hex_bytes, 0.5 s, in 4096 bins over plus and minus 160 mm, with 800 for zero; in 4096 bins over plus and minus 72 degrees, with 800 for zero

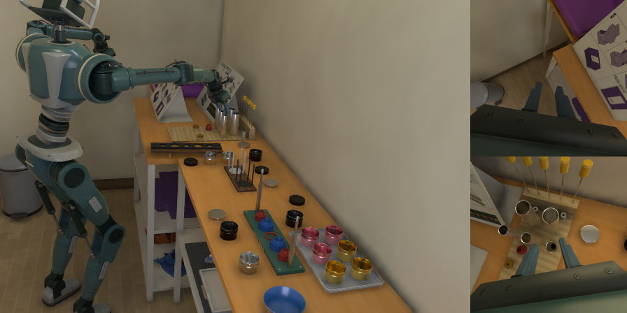R 9 675 2027, 35 86 36, 73 -1 -69, 42. L -649 601 2392, 20 87 46, 91 1 -41, 27. Base. Camera 830, 4 41 91, 100 -9 0

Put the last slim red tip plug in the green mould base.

72080E9758008008009F2800800800800800800C00800800800
